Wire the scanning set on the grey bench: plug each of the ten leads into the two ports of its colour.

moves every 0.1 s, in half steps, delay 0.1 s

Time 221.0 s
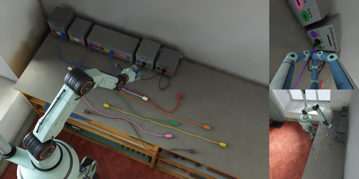C564 R502903478546558568583444492005t500487646i501501639m487511647e437795401

R502530537499490498500t499524485i490494494m529479476
R504520520500496500500t499521487i493496497m526480479
Rt499521487i494496497
R501502502t499521487
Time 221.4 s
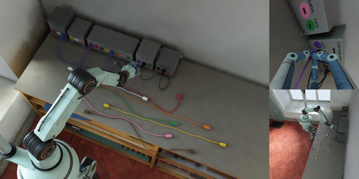C564 R501908486541558571582443499005t500487646i501501639m487511647e439802405

Rt499521487
Rt499521487i494496498m525480480
R500500500503500500500
R499504508510504500500
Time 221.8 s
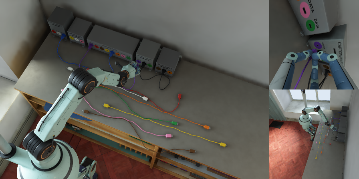C564 R501909487541558571582443499005t500486646i501501639m487510647e439803405

R501508517514508499500
R502508519512506498500
R503504513t499521487i492495494m525480479
R505502509
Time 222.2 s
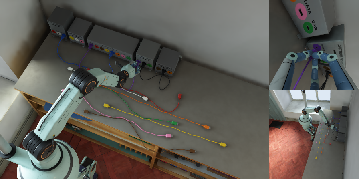C564 R502910490544552573581443491006t500487646i502501641m487511647e440806407

R506502508
R505502506
R504500507
R503500510t499522486i490494494m527479478
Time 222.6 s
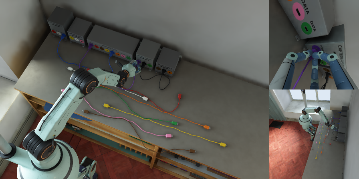C564 R503910491544551574581443491006t500487646i502501641m487511647e440808408

R505500512t499525484i488492491m529477474
R506502513t499527481i485491488m532476470
R507502515t499528481i484490487m533475469
R507502518t499528481
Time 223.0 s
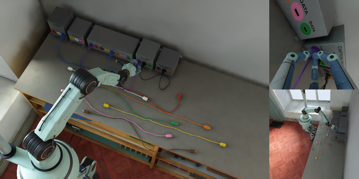C564 R503910492544551573581443491005t500487646i502501640m487511647e440809408

R508502519t499527481
R509504521t499527481m533475468
R508502519502500499500t500526483i480488482m533478471
hold
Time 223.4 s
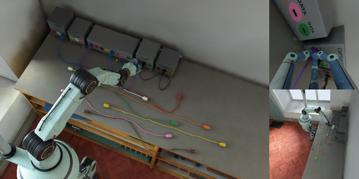C564 R504910494544552573582443491005t500487645i501501640m487510646e440809409

hold
R504502507t500521488i485491488m527483481
R499500498t500507496i494497496m510494495
R499500498t500499500i501500500m499500500
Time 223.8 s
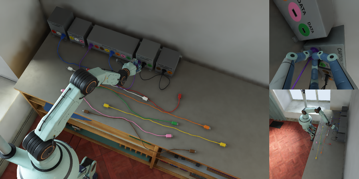C564 R504910493545551573581443491005t500487645i501500639m487510646e440809409

R500498500t500497500i503501501m497501500
R499490496t500496500i505502501m497501500
R495476488
R489456470498496501500
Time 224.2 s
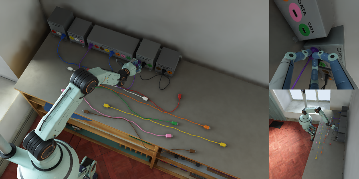C564 R503909493545551574581442491012t500483646i503501640m484512647e440808408

R479446455498490501500t500496500i508505502m497501499
R462452454496480501500t500495500i511507504m496501499
R447470463493468504500i512507505m497500500
R437486474491462505500t500497501i509506504
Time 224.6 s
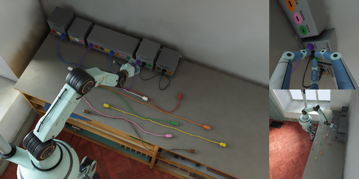C564 R498899485539552576582443498022t500478646i511506642m481513646e438796402

R432496480492460506500
R432502486492460506500i503502501m499500500
R431504489494460505500
R430504490493460504500
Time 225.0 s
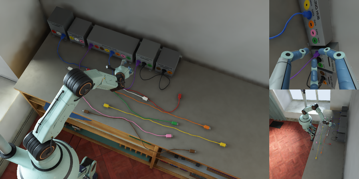C564 R484898481515557581581446524032t500476647i520511646m479512647e437791397

R430504490491462505500
R430504490492460506500
R431506492492460506500
R431506492491460505500
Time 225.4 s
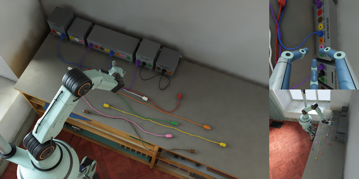C564 R468898478491562578572450548033t500475647i520512646m479513647e436789396

R430504493493460504500
R430506493494462505500
R431510495492460506500
R433518498492460506500
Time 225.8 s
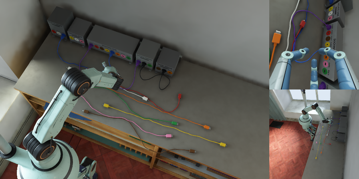C564 R452899476467565569557455569033t500475647i520512646m479513647e435789398

R437526502494462505500
R447538507493468504500
R459546513494476502500
R475540513497486503500
